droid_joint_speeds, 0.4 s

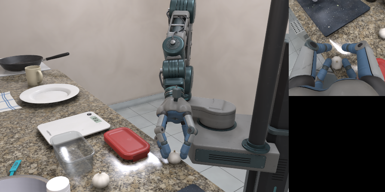R joints 11 -97 -14 148 -9 1 127, 200 356 48, -10 71 -70, 77 -39 -51, 48, tips 0 -32 157, 32 0 158, 0 35 159, -35 0 159. Torso joints 539. Camera 161 985 452, 18 -92 -36, -98 -20 0

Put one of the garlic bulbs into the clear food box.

[0.00, 0.00, 0.00, 0.00, 0.00, 0.00, 0.00, 0.86, 0.000, 0.034, -0.011, -0.044, 0.000, -0.015, 0.000, -0.043, -0.014, 0.043, 0.000, -0.014, 0.000]
